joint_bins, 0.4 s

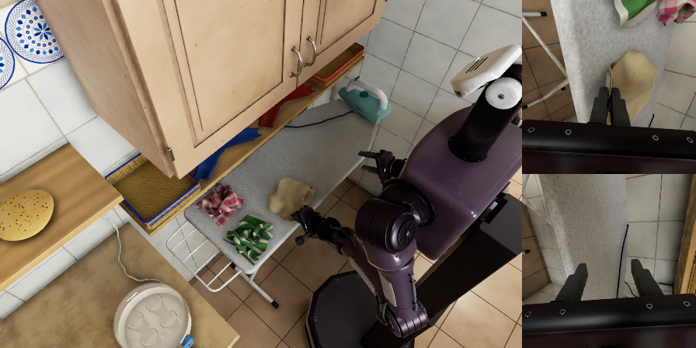R joints -12 61 -67 115 56 -17 -51, 367 -228 992, 89 10 -44, 44 4 90, 60. L joints -32 2 -20 103 17 -21 -94, 401 114 913, 76 -6 -65, 65 -5 76, 4. Torso joints 945. Base. Camera -28 653 2140, 44 -38 -81, -67 -74 -2

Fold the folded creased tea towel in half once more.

126 105 122 109 138 151 117 148 124 134 127 125 122 150 133 1 128 128 128 128
